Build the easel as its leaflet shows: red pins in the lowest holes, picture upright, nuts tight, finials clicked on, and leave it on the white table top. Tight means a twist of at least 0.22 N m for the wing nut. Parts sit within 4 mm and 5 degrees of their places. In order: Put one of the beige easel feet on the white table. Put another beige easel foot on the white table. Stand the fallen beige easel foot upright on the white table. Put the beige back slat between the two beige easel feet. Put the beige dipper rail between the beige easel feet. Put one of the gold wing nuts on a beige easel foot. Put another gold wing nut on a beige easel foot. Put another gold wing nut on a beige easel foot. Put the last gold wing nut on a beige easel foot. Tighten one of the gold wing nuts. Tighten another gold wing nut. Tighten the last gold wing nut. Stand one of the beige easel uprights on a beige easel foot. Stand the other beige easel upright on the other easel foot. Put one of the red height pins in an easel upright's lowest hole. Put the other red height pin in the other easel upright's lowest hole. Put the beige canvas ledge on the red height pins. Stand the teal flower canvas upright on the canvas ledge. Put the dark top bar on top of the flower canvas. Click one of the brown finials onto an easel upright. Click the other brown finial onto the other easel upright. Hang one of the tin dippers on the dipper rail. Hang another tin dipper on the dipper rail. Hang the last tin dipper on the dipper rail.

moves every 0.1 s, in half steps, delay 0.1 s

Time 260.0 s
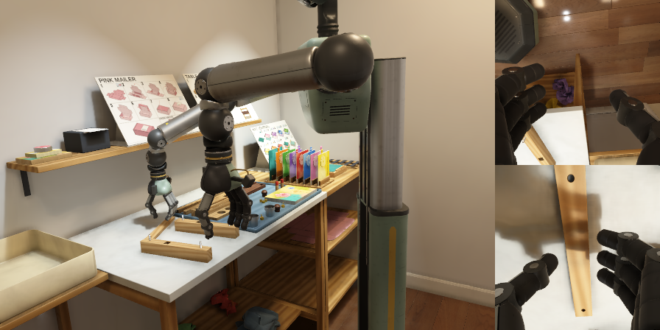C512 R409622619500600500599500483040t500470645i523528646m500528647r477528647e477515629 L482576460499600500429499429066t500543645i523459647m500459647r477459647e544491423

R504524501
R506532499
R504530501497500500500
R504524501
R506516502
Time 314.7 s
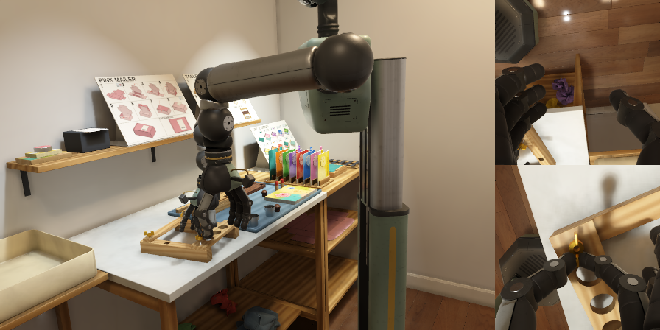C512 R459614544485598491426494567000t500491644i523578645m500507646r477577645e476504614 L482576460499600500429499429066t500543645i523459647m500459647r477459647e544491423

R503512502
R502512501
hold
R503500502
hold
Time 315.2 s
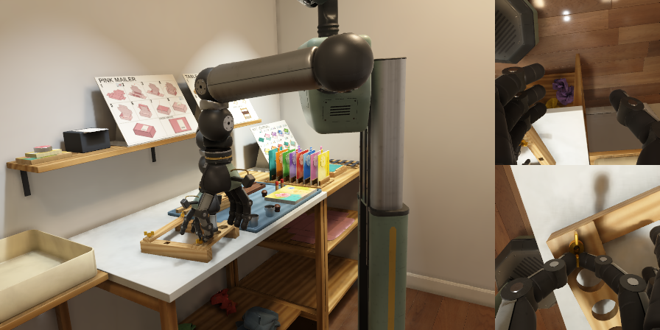C512 R459616544483598493426492567000t500491644i523578645m500507646r477577645e476506612 L482576460499600500429499429066t500543645i523459647m500459647r477459647e544491423

hold
Rt500504499m500494498
Rt500499500m500499500
Rm500501500
Rt500499500
Rt500499500m500501500
Rt500499500i500502499m500501500r500502499
Rt500494500i500505498m500506500r500505498
R502498501t500493500i500514492m500506500r500514493
Rt500495500i500514492m500505500r500514492
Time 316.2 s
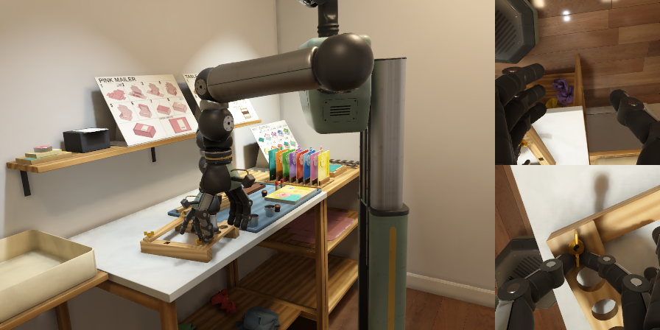C512 R459617544483598493426492567010t500486644i523583643m500513646r477583642e476506612 L482576460499600500429499429066t500543645i523459647m500459647r477459647e544491423

Rt500497500i500513491m500503500r500516490
Ri500512491r500513491
Ri500509493
R502486504i500506495r500504496
R502462504i500503497
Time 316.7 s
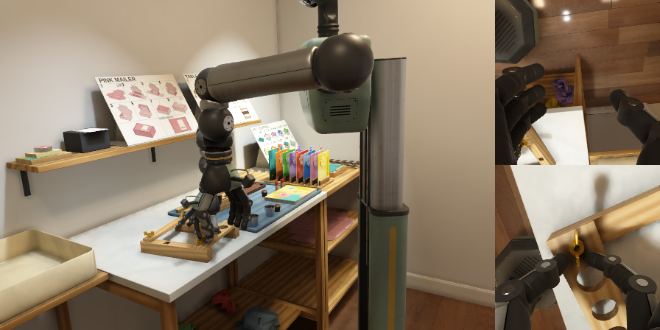C512 R459616544483598493426492567015t500483645i523600631m500516646r477601630e476506612 L482576460499600500429499429066t500543645i523459647m500459647r477459647e544491423

R507456530498510499500r500502498
R516472575498526496500
R520488609498538496500
R523498625496544495500
R524502627496546495500
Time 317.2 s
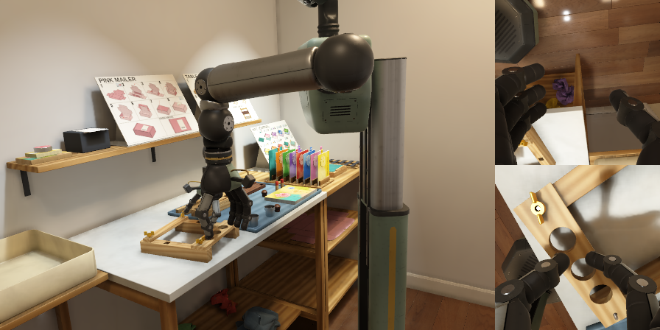C512 R463609564484599495445496584015t500483645i523602629m500516646r477601631e475502633 L482576460499600500429500429066t500543645i523459647m500459647r477459647e544491423

R526502628498546493500
R525502625498544493500
R525502625499544494500
R526502628499546494500
R525502625498546496500
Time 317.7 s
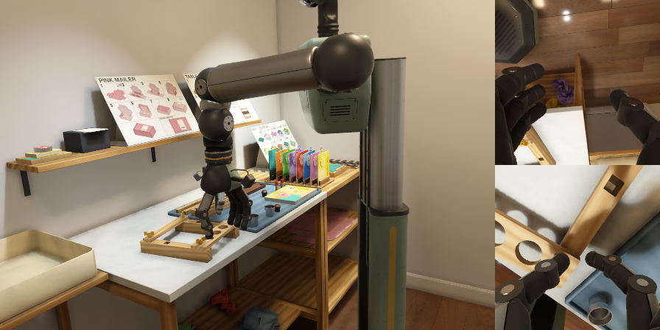C512 R469610599488599498486500599015t500483645i523602629m500516646r477601631e483502664 L482576460499600500429500429066t500543645i523459647m500459647r477459647e544491423

R524502627500546497500e558490599
R524502629501546496500
R524500627500546497500
R525502625500546497500
R524502627500546497500
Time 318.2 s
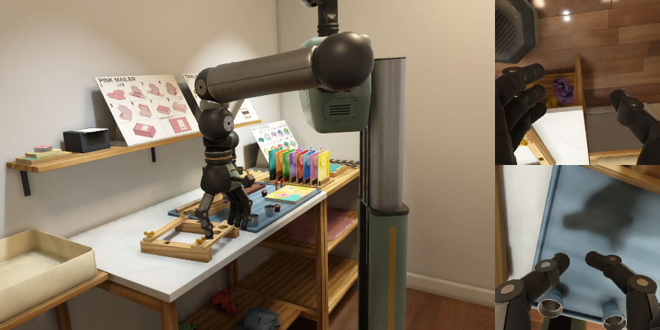C512 R475611633491600502530501596015t500483645i523602629m500516646r477601631e503500691 L482576460499600500429500429066t500543645i523459647m500459647r477459647e544491423

R524502627501546496500
R525502625501544498500e586488556
R524502627503546500500
R524502624503546500500
R525502625503546500500
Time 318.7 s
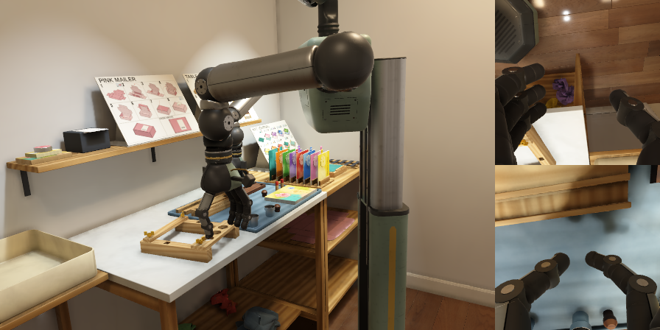C512 R481612668495600506567499574015t500483645i523602629m500516646r477601631e528498707 L482576460499600500429499429066t500543645i523459647m500459647r477459647e544491423

R525502625503544500500
R524500624503544500500
R524500624504546501500
R525502625504546501500
R524502624504546501500
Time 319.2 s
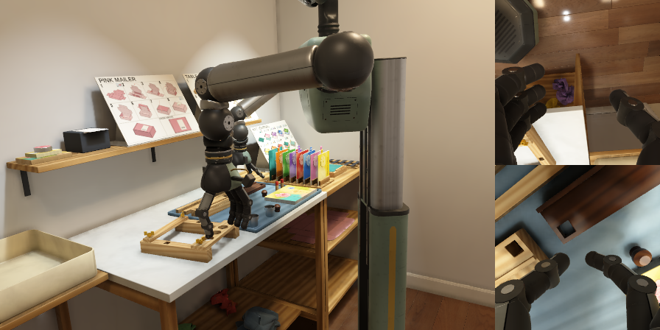C512 R488612702498599510592498539015t500483645i523602629m500516646r477601631e547497713 L482576460499600500429499429066t500543645i523459647m500459647r477459647e544491423

R524502624506546502500
R525502622506546502500
R525500625506546502500
R525500622506544502500
R524502617506542505500
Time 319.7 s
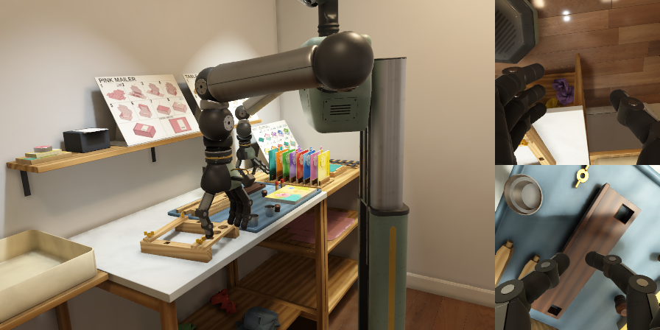C512 R494613737502599514600498496015t500483645i523602629m500516646r477601631e551498713 L482576460499600500429499429066t500543645i523459647m500459647r477459647e543491423

R519510600505536504500
R516524578504528501500
R509532547504518501500
R506530522
R502520507502504501500
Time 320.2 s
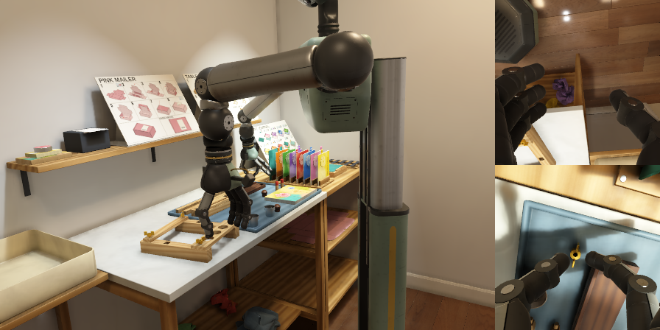C512 R497620755504599516596500473015t500483645i523602629m500516646r477601631e543501712 L482576461499600500429499429066t500543645i523459647m500459647r477459647e543491423

hold
hold
hold
hold
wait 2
R502498497
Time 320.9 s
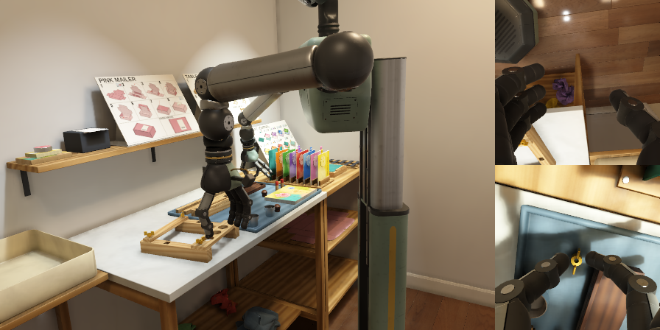C512 R497621755504599516596501472015t500483645i523602629m500516646r477601631e543502711 L482576460499600500429499429066t500543645i523459647m500459647r477459647e543491423

hold
hold
hold
R502518497500498500500
R502536497
R502538497
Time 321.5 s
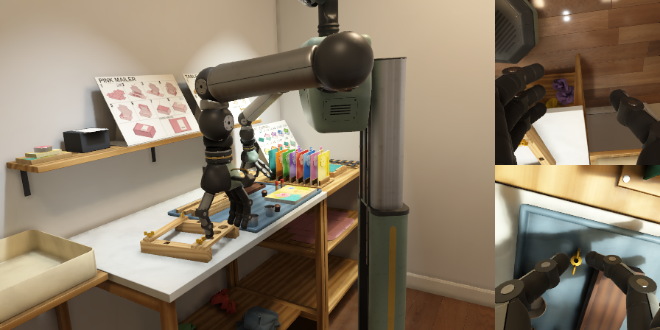C512 R497624755504599516596501473015t500483645i523602629m500516646r477601631e541504711 L482576460499600500429499429066t500543645i523459647m500459647r477459647e543491423

R501528498
R503514500
hold
hold
hold
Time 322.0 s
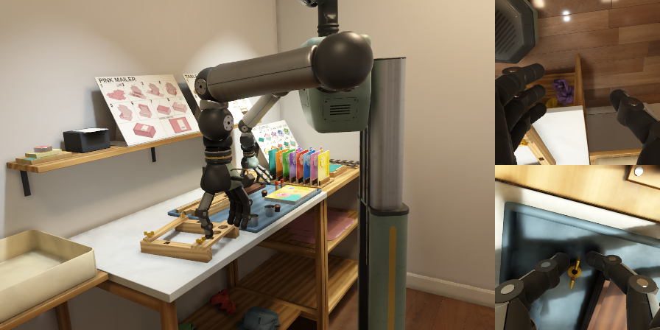C512 R497629755504599516596501473015t500483645i523602629m500516646r477601631e538506710 L482576460499600500429499429066t500543645i523459647m500459647r477459647e544491423

R501498498
Rt500503500m500497500r500502498
Rt500504500m500495500
hold
Rt500504500m500495500
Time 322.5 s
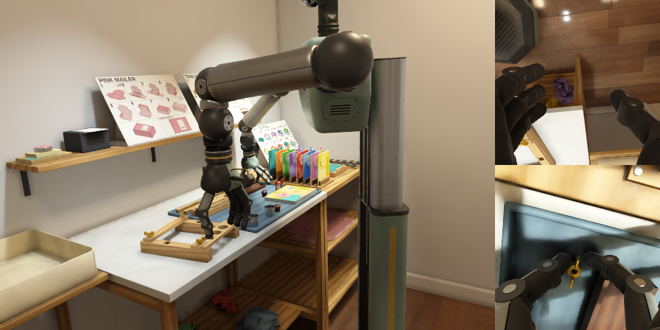C512 R497629755504599516596501473010t500485645i523602629m500513647r477600631e538506710 L482576460499600500429499429066t500543645i523459647m500459647r477459647e543491423

Rt500504500m500495500
Rt500504500m500495500
Rt500504500m500495500
Rt500500501m500498499
Rt500502499i500499501m500495497r500502498
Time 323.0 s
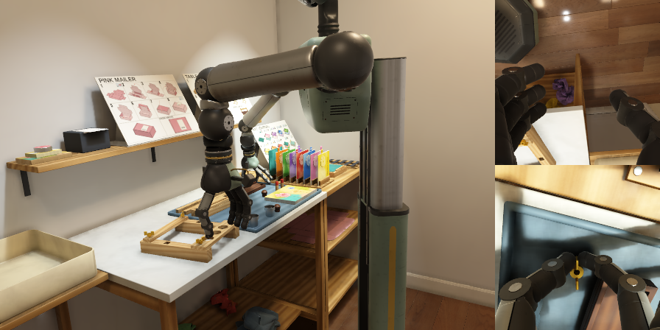C512 R497629755504599516596501473001t500489645i523602629m500508647r477600631e539506710 L482576460499600500429499429066t500543645i523459647m500459647r477459647e543491423

Rt500505497i500497503m500490495r500499501
Rt500508496i500495505m500488494r500495504
Ri500494505r500493505
Ri500494505r500493505
Ri500494505r500493505
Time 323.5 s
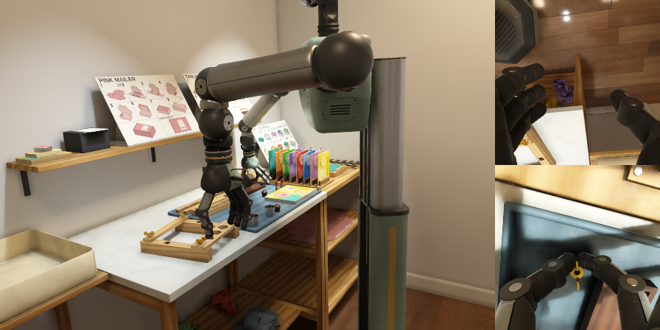C512 R497629755504599516596501473000t500490644i523596635m500506646r477593637e538506710 L482576460499600500429499429066t500543645i523459647m500459647r477459647e543491423

R501486498i500493505r500493504
R501462498i500493505r500493504
R501440496500502500500
R499426484500504500500i500496502m500489495r500494503
R497434455500514500500
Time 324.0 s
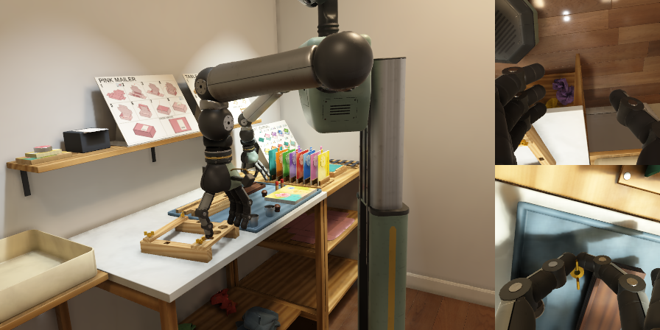C512 R497618754504599516596501472000t500490644i523588641m500506646r477584642e545500712 L482576461499600500429499429066t500543645i523459647m500459647r477459647e544491423

R491460413499528502500i500498501r500495502
R489482383498536503500i500496502r500496502
R487490375495540504500
R489492376495540504500
R488492377496538502500i500496502
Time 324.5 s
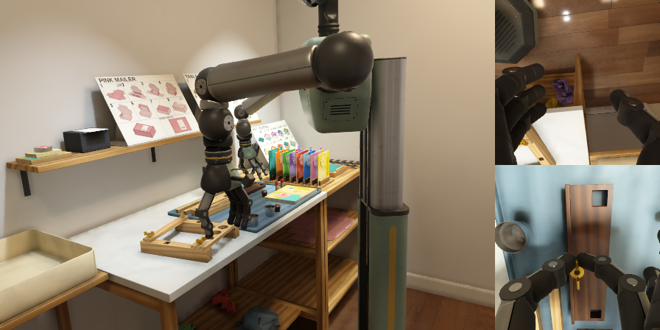C512 R494612724506599512582503443000t500490644i523583643m500506646r477578645e550498713 L482576460499600500429499429066t500543645i523459647m500459647r477459647e543491423

R487490375496540502500e471498498
R489490373496540502500e461498495
R488490377497540500500
R488490377497540500500
R487490375497540500500
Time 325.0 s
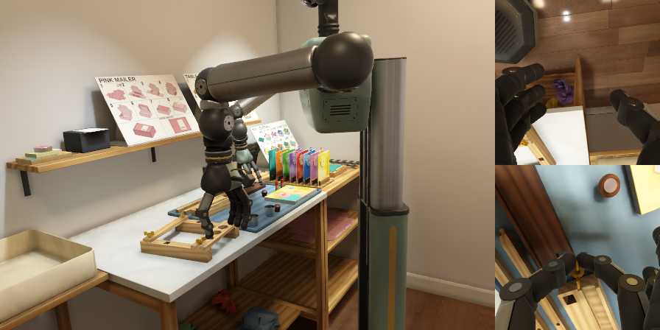C512 R491610693508599508559502419000t500490644i523580645m500506646r477578645e543498712 L482576460499600500429499429066t500543645i523459647m500459647r477459647e543491423

R491492377497540500500
R487492375497542500500e428508475
R488490377498542499500e419504468
R488490377497540498500
R486490376497540498500
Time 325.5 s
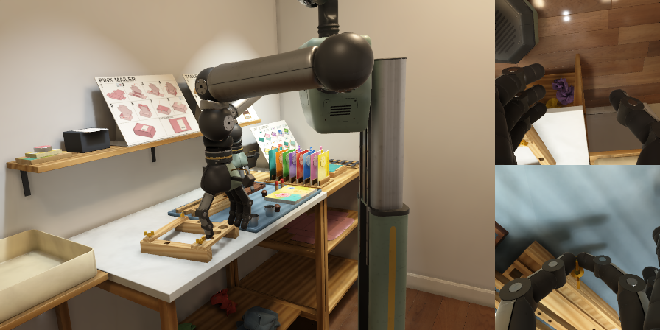C512 R487607656510599502521500402000t500490644i523580645m500506646r477578645e521500704 L482576460499600500429499429066t500543645i523459647m500459647r477459647e544492423

R489490376498540499500
R489490376498540499500
R489490376498542499500
R487490379498540496500e423510426
R488490377498540496500e422498415
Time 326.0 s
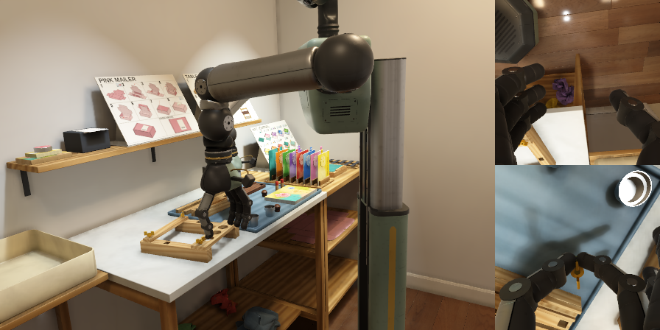C512 R484605622513599497484499401000t500490644i523580645m500506646r477578645e499505686 L482576460499600500429499429066t500543645i523459647m500459647r477459647e544491423

R488490377500540497500e428496413
R488492380500540497500e438506410
R489494386498538496500e452516415
R492508406498532496500e464522425
R494528435498522499500
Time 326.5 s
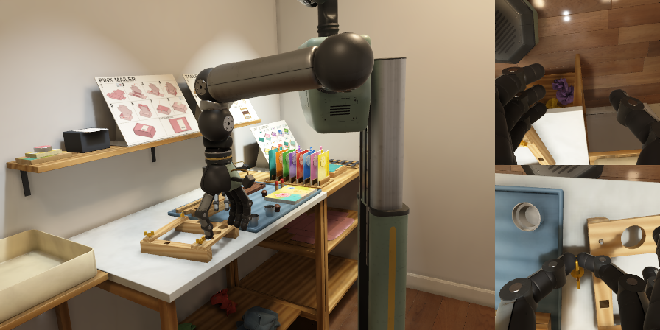C512 R480604590515599492451501413000t500490644i523580645m500506646r477578645e483507663 L482576460499600500429499429066t500543645i523459647m500459647r477459647e544491423

R496538462498514499500
R499534484
R502522497
hold
hold
